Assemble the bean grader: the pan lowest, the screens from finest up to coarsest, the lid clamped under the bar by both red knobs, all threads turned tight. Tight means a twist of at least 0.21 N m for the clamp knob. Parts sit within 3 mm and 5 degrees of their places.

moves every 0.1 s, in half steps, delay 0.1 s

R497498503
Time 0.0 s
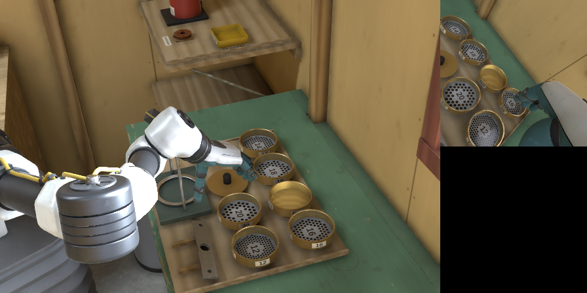C537 R485697478500600500578500562096t515488623i521606624m504606625r487607622l472604602e450628386

hold
Ri501500500r500489501l500498501
R500496503i502500500m501500500r500458494l502476507
Ri502500500m502500500r502437467l506446496
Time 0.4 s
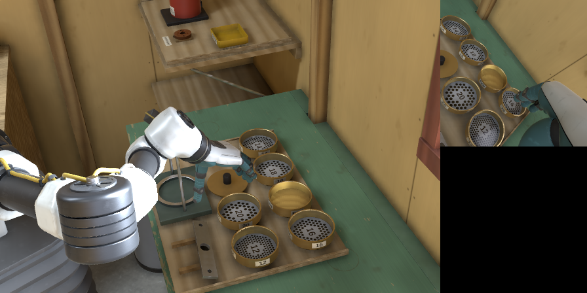C537 R485697478500600500578500562096t515488623i522605624m504606625r487599622l472602603e450628385

Rm502500500r503449447l507439468
Rr502477457l505461455
Rl501489465
Rr500500496l500500486
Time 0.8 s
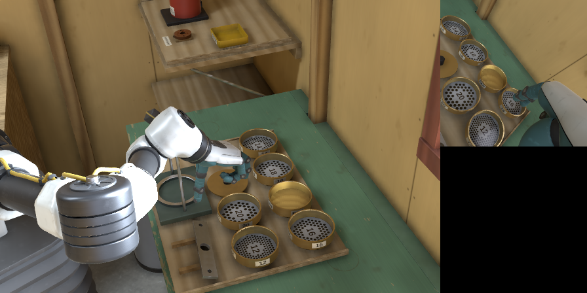C537 R485697478500600500578500562096t515488623i523606624m506606625r490539572l479537570e450628385

Rr500500498l501500497
R497492503r500500498l501500498
R497480503r500500498e497488497
R497466503r500500498e497466500
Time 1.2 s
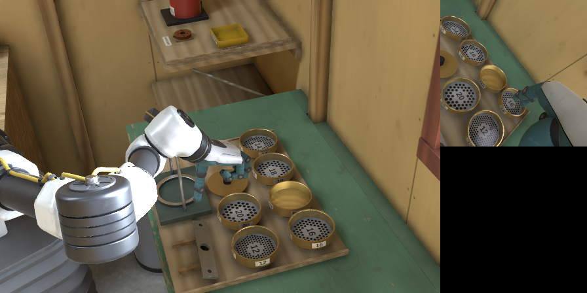C537 R485697478500600500578500562096t515488623i523606624m506606625r490539569l479538562e449628385

R497452503r500500498l500500498e496452498
R497448503e494450500
R500458503e497458500
R500466503r500501499l500501499e499466499
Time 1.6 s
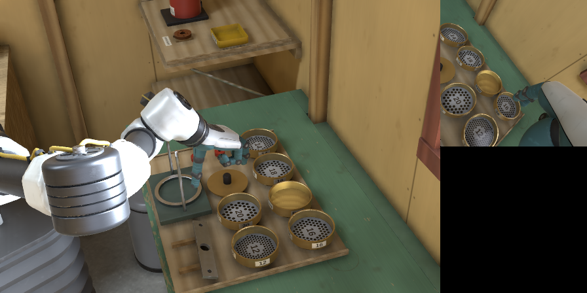C537 R485686478500600500578500562096t515488623i523606624m506606625r490539567l479538560e448617386

R500468503e500470497
R500466503e500470497
R497468503e501468499
R497464503e501462499
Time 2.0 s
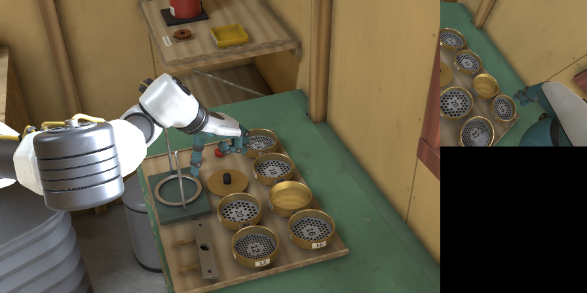C537 R485680478500600500578500562096t515488623i523606624m506606625r490540566l479539559e448607387

R498456504e500458500
R498460504e499464499
R500466503e500472497
R500468503e502474496
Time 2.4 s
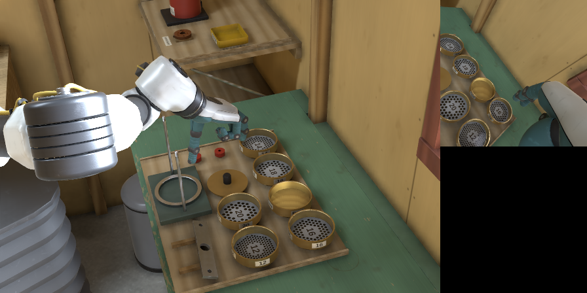C537 R485671478500600500578500562096t515488623i523606624m506606625r490540566l479539559e447597388

R500476503e506476497
hold
hold
hold
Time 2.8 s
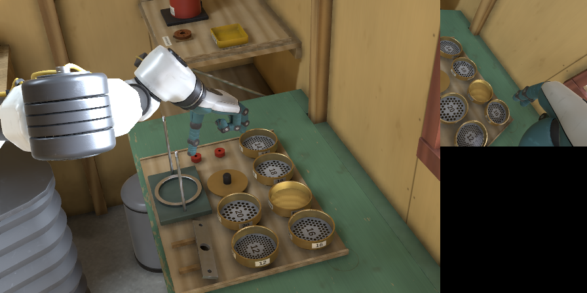C537 R485668478500600500578500562096t515488623i523606624m506606625r490540566l479539559e448590388

hold
hold
R497484503t500506501i500491501m500493500
R497478503t500512501i500485501m500488500
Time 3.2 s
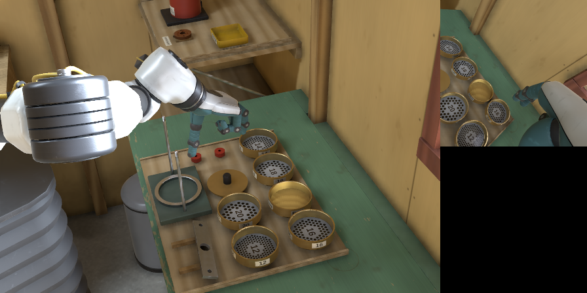C537 R485668478500600500578500562096t515488623i523605624m506606625r490540566l479539559e448591388

R497484503t500513501i501486501m500488500
R498492504t500513500i501489500m500488500
Rt500512500i500489500m500488500
Rt500513500i500490500m500488500
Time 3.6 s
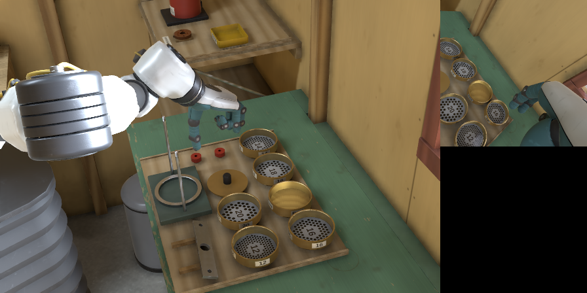C537 R485665478500600500578500562070t515504624i524587626m506590625r490540566l479539559e447590388

Rt500513500i500489500m500488500
Rt500511500i500488500m500488500
R498494504t500510500i500487500m500488500
R497494506t500509500i500487500m500488500
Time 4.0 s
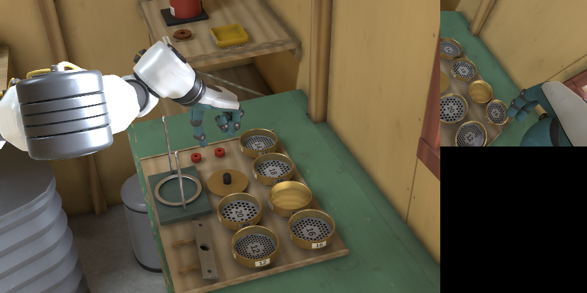C537 R485665478500600500578500562040t515519624i524573626m506575625r490540566l479539559e447590388

R497494506t500509500i500494500m500489500
Rt500509500i500496500m500495500
Rt500504500m500497500
Rt500500499i500498500
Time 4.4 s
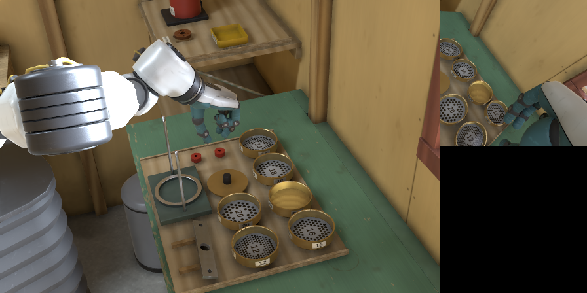C537 R485665479500600500578500562019t515529625i524563626m506564626r490540566l479539559e447588389

Rt500501500 B501502501
Rt500502500 B506509507
B515520517
B523531526
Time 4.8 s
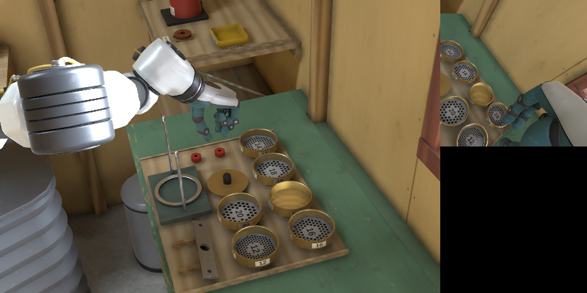C537 R484665482500600501577499563016t515531624i524562626m506563626r490540566l479539559e448588391

B528540533
B532546538
B535549540
B534548539
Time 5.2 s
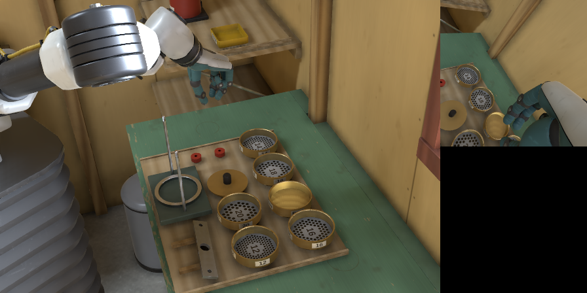C537 R480665520500600500570500571015t515532624i524562626m506563626r490540566l479539559e453586422

B531544536
B526538532
B520529525
B512517515
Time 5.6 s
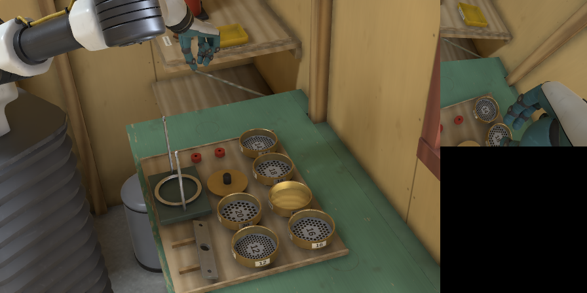C537 R473665555500600500562500578015t515532624i524562626m506563626r490540566l479539559e457589455

B505507506
hold
hold
hold
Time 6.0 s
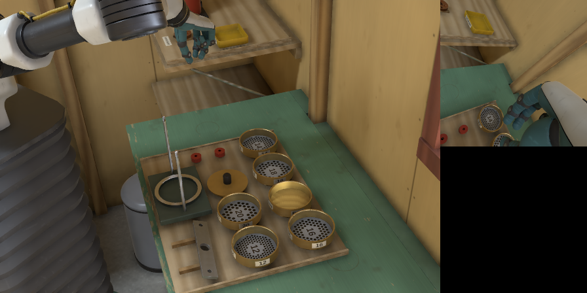C537 R471665560500600500561500579015t515532624i524562626m506563626r490540566l479539559e457590462

hold
hold
hold
hold
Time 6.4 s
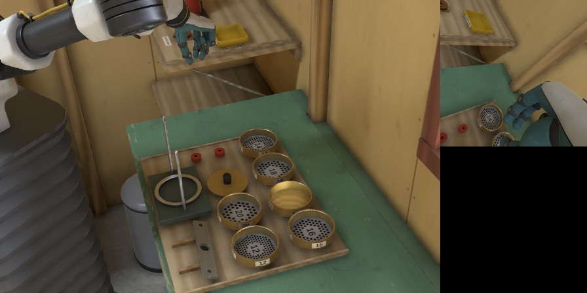C537 R471665560500600500561500579015t515532624i524562626m506563626r490540566l479539559e456588464

hold
hold
hold
R501496504
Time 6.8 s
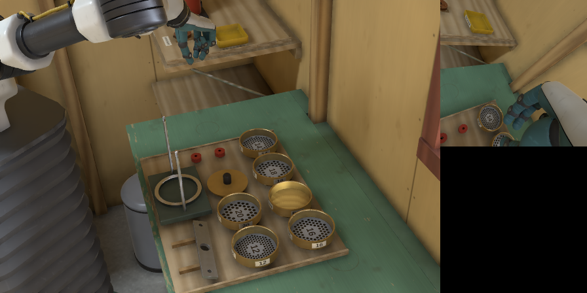C537 R471665560500600500561500579015t515532624i524562626m506563626r490540566l479539559e457589463

R510492505503500497500
R524488505504502496500
R538484503506504495500
R552480501509504492500
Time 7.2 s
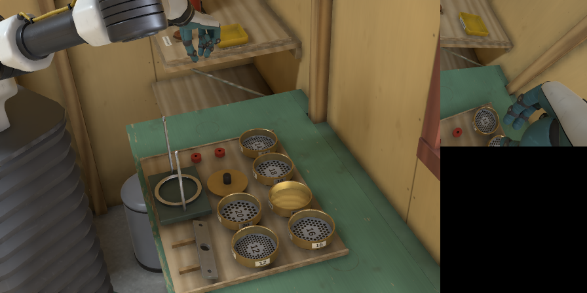C537 R476663560502600503562497579015t515532624i524562626m506563626r490540566l479539559e457590462

R565476498509504489500
R577474493511506488500
R587476486512508486500
R595480479512510486500
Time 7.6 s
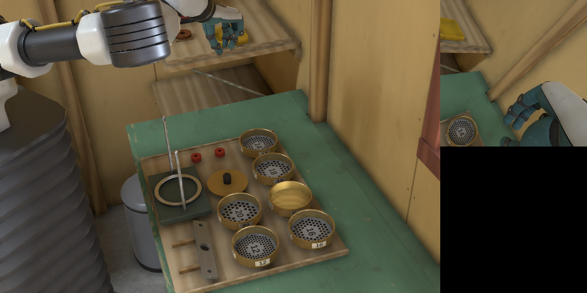C537 R492658559510599510564486575015t515532624i524562626m506563626r490540566l479539559e458599457

R598486471511512488500
R603492461511514488500
R603504453508516488500
R602518446505516490500
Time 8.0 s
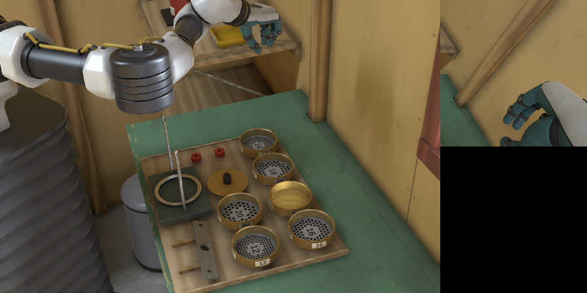C537 R515657552520597517569474567015t515532624i524562626m506563626r490540566l479539559e458616452

R597534440503516492500
R585548439502516496500e493600507
R577568439499516499500
R567580443497514500500
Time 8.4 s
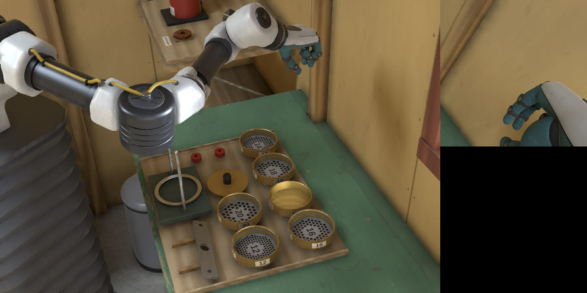C537 R536666538525595516576470558015t515532624i524562626m506563626r490540566l479539559e457636452

R551594449496512504500
R535604458494510508500
R520614468492508510500
R507614481492504510500
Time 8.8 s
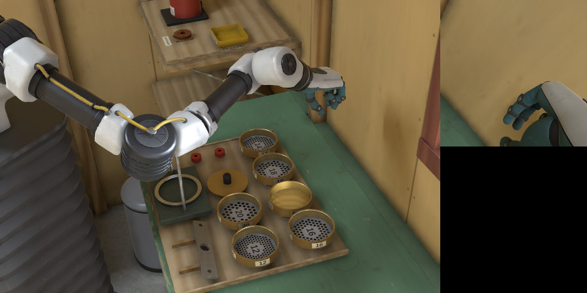C537 R547689528521597511582476553015t515532624i524562626m506563626r490540566l479539559e454655459

R495616491492502512500
R486612499494500514500
R478600509492496512500
R472592514492496512500
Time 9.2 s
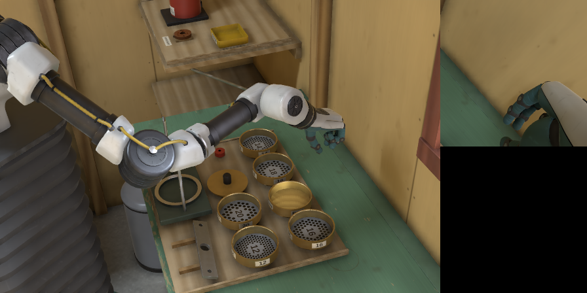C537 R545717526510599505583489554015t515532624i524562626m506563626r490540566l479539559e449673472

R469582517494496511500
R471566518495494510500
R474554516497494508500
R478538514498496507500
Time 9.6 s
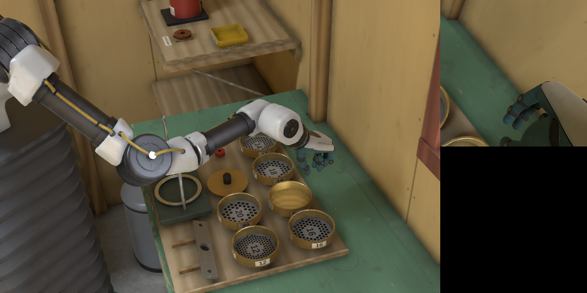C537 R539732529503600501582497557015t515532624i524562626m506563626r490540566l479539559e446678478

R484524509498498504500
R490510504
hold
hold
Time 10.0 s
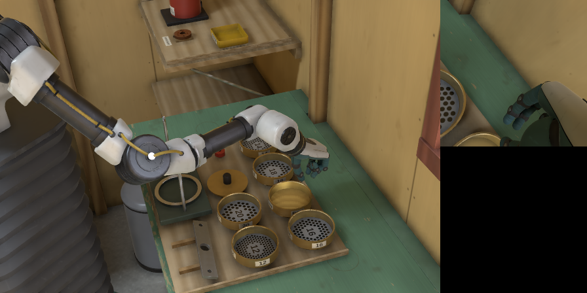C537 R536738531500600500581500558015t515532624i524562626m506563626r490540566l479539559e445681482

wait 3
R497494500
R496494498
hold
R497496500
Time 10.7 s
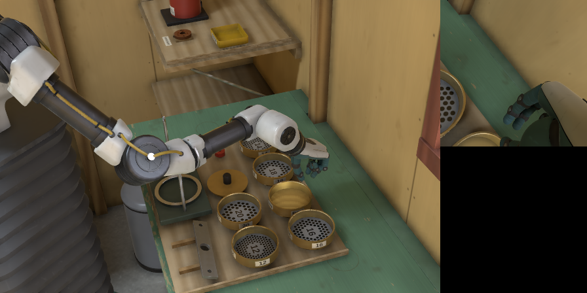C537 R536737531500600500581500558015t515532624i524562626m506563626r490540566l479539559e445681481

hold
R499500501
R497514500499500501500
R497526500
R496536501
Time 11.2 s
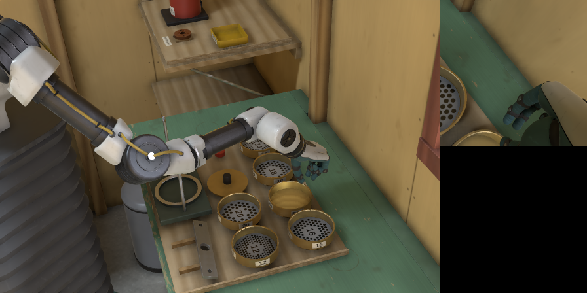C537 R536740530499600500581501558015t515532624i524562626m506563626r490540566l479539559e445681482

R496538501t500504500i500494500m500495500
R497532500
R499520501t500504500i500493499m500494499
R496508501t500504500i500493499m500494499
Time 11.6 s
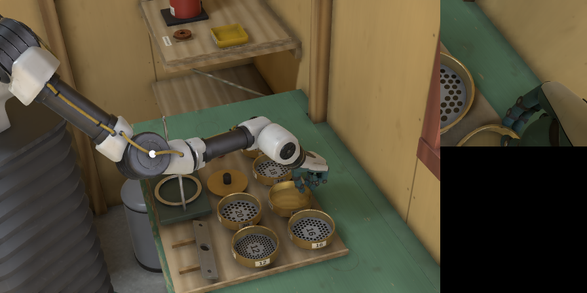C537 R536748531499600500581501558008t515535624i524557626m506558626r490540566l479539559e444682487

Rt500504500m500495500
Rt500504500i500499500m500496500
Rt500504499i499498499m500499499
Rt502520492i497490496m500492495r500500498l500500499
R497494500t504534482i495482492m499485491r500500497l501500497
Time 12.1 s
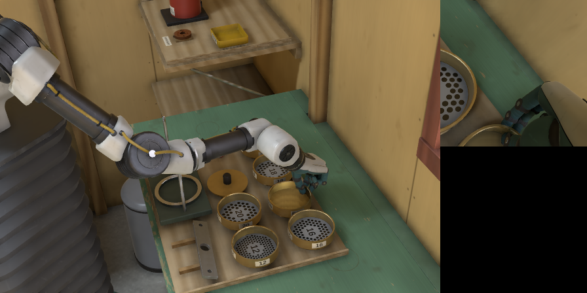C537 R536749531499600500581501558000t515538625i524553625m506553625r490540566l479539559e444683488

R497490500t506539476i494478489m498482489
R499480499r500500497l501501497
R497466500t506538477i494478489m499482489r500500497
R497446500l500500498
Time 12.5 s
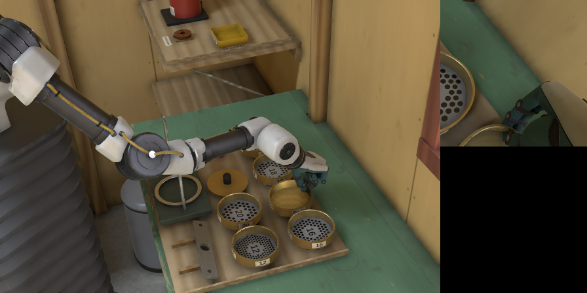C537 R536747531500600500581500558000t515541624i524552625m506552624r490540562l479540556e444682487

R499420501i494478488r500500497l500500498
R487414506499502501500
R458432522t506539476r500501497l500501498
R432460535500502503500
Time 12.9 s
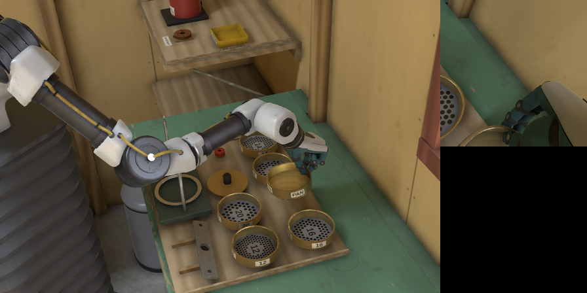C537 R534732532500600499582501558000t515540624i524551625m506552624r490540559l479540554e445680479

R416482541500504503500
R406496539r500501498l500501498
R399502529497502503500
R396502519497502503500
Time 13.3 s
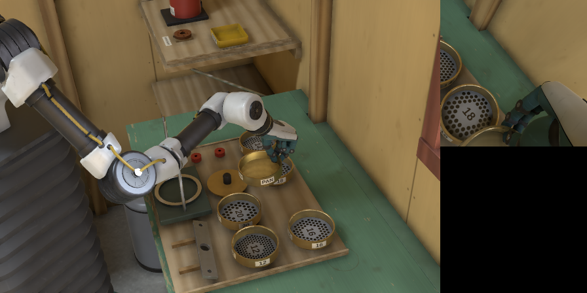C537 R516729540499600499583501556000t515540624i524551625m506552624r490541557l478541551e437684473

R393502510500502503500r499502499
R396500504500502503500
R395500503498502504500
R398500503497502503500
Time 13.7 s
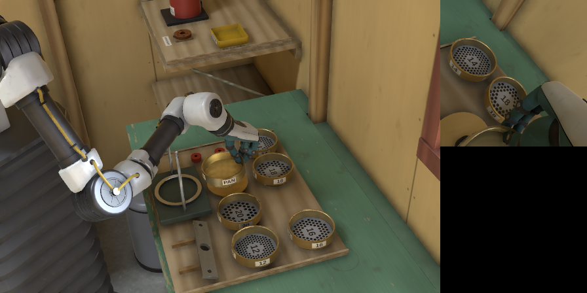C537 R493730541498600498584503554000t515540624i524551625m506552624r490543556l478542551e425690467

R396500504497504503500
R402506505
R415518504500502503500
R436528504
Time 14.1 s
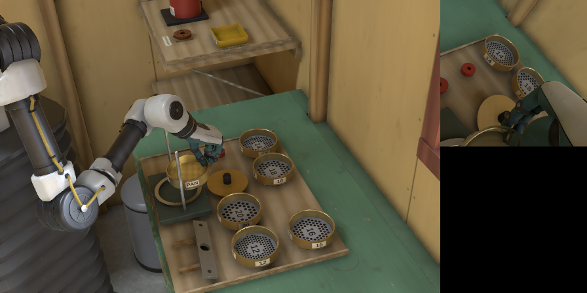C537 R471731541497600497585504552000t515540624i524551625m506552624r490543556l478542551e406698467

R469536504
R493532501499500501500
R501516501
R500502503499500501500
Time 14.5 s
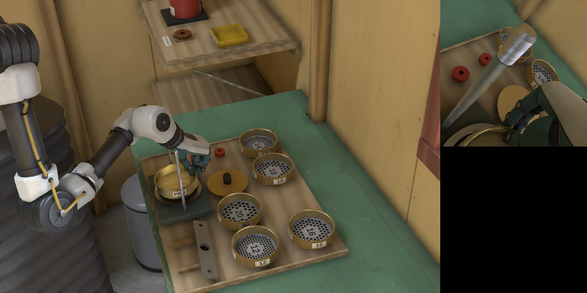C537 R464738541496600497586505551000t515540624i524551625m506552624r490543556l478542551e394701470

Rm499483490
hold
hold
hold
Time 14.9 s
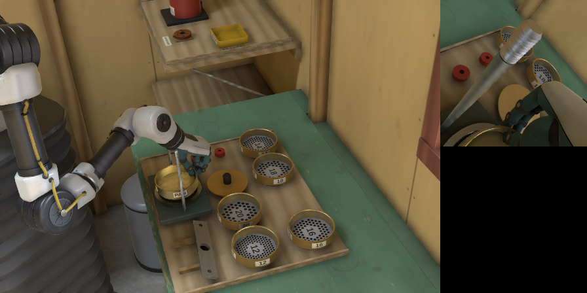C537 R464738541495600497586506551000t515540624i524551625m506552624r490543556l478542551e394701471

R501498504
hold
hold
hold
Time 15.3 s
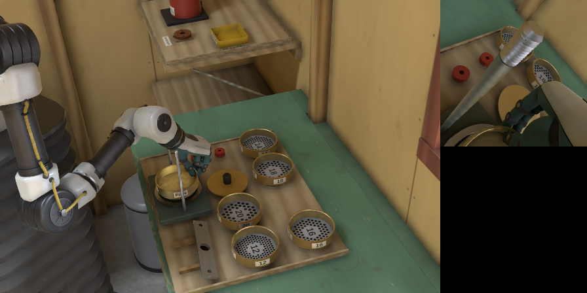C537 R465739542495600497586506551000t515540624i524551625m506552624r490543556l478542551e394701471

R498506507500500503500
R498514510500500506500
R500516508498500504500
R498514504
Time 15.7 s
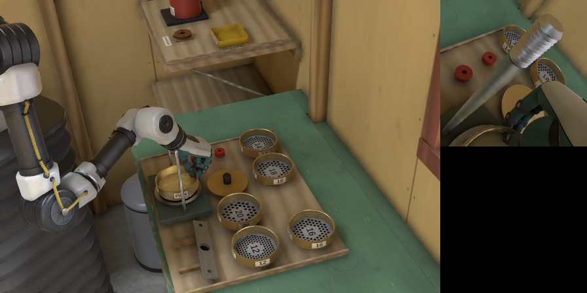C537 R465741543493600497585508551000t515540624i524551625m506552624r490543556l478542551e394701472

R499510501
R499508501
hold
hold
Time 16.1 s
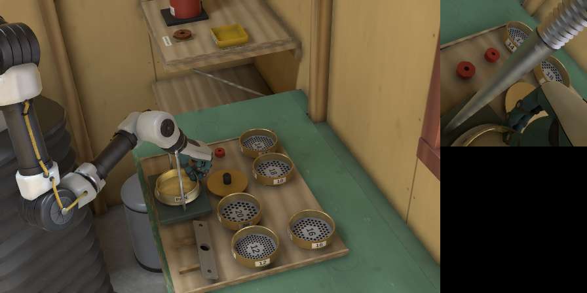C537 R465744543493600496585508551000t515540624i524551625m506552624r490543556l478542551e393702473

R499498501
hold
Rt505531484i495483492m499487493
R499500501t501511496i498494498m500495498
Rt500499500i500501500m501501500
R499498501t500497500i499503500m501503500
R499490501t500501500i500501500m500501500
